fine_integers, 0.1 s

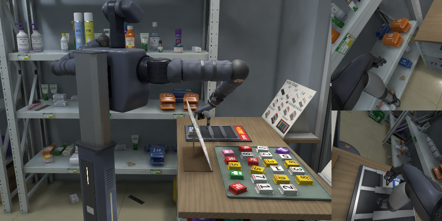R 447 -223 68, -1 -1 -100, -22 98 -1, 55, tips 15 12 124, 24 82 125, 6 82 125, -10 40 60, -22 40 54. L 384 324 329, 0 0 -100, -100 0 0, 96, tips 15 12 123, 21 -106 124, 4 -106 125, -12 -107 122, -28 -104 102. Base. Camera -928 -968 571, 79 56 -26, 58 -81 0
44693,-22276,6849,3399,-31111,124,5517,1543,1193,12405,2395,8218,12527,604,8201,12524,-967,4043,6011,-2182,4048,5437,38423,32446,32878,22207,-22197,7,9600,1510,1203,12308,2108,-10569,12422,402,-10622,12530,-1250,-10690,12154,-2809,-10439,10221,0,0,0

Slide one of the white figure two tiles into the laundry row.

43789,-26363,6910,-1122,-31291,186,5632,1554,1085,12403,2395,8224,12530,603,8246,12530,-967,4052,6240,-2072,3941,5803,38389,32468,32876,22214,-22201,7,9600,1509,1203,12307,2108,-10568,12423,402,-10621,12530,-1250,-10690,12154,-2809,-10438,10221,-5,0,6
